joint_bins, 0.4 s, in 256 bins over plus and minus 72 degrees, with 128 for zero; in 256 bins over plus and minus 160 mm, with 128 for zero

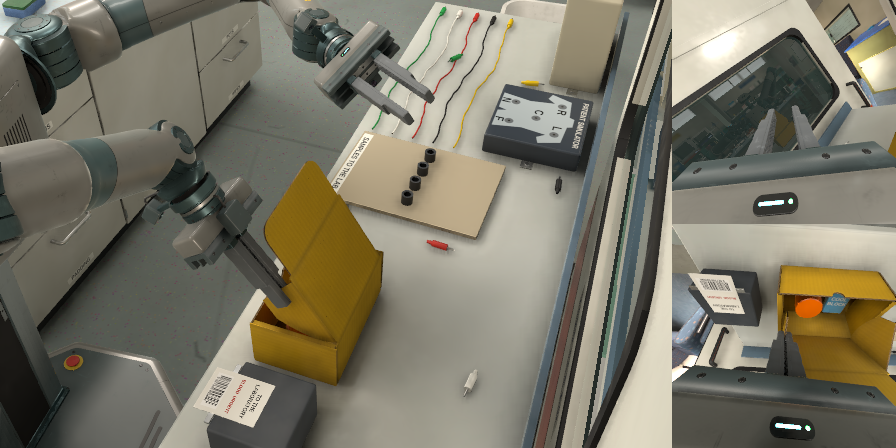R joints 129 21 -121 126 -107 70 118, 601 -95 153, 61 -9 -79, 20 98 5, 2. L joints 96 55 -88 114 13 -17 50, 736 129 348, 74 -67 5, -55 -65 -53, 31. Torso joints 637. Base. Camera 849 -760 956, -18 71 -69, 97 24 0

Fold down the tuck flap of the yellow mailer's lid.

128 128 128 128 128 128 128 8 126 128 115 106 120 203 130 66 128 128 128 128
